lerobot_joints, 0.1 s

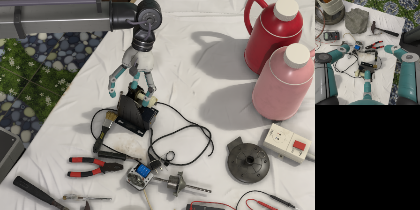R joints 59 215 215 -32 -103 -138, 355 -764 385, -57 -7 -82, 19 96 -21, 92, tips 0 -56 147, 46 27 147, -46 27 147. Torso joints 727. Camera -263 -1140 1742, 41 19 -89, 46 -89 2
{"j1.pos": 59.3, "j2.pos": 214.7, "j3.pos": 214.7, "j4.pos": -32.4, "j5.pos": -103.5, "j6.pos": -138.3, "grip.pos": 65, "thumb_x.pos": 0.0, "thumb_y.pos": -55.5, "thumb_z.pos": 147.1, "index_x.pos": 46.3, "index_y.pos": 26.6, "index_z.pos": 146.5, "middle_x.pos": -46.3, "middle_y.pos": 26.6, "middle_z.pos": 146.6, "t1.pos": 726.8}

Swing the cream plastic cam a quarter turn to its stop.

{"j1.pos": 55.5, "j2.pos": 233.8, "j3.pos": 233.9, "j4.pos": -38.7, "j5.pos": -105.7, "j6.pos": -132.6, "grip.pos": 63, "thumb_x.pos": 0.0, "thumb_y.pos": -53.5, "thumb_z.pos": 146.1, "index_x.pos": 45.1, "index_y.pos": 26.0, "index_z.pos": 147.0, "middle_x.pos": -45.0, "middle_y.pos": 26.0, "middle_z.pos": 147.0, "t1.pos": 726.8}
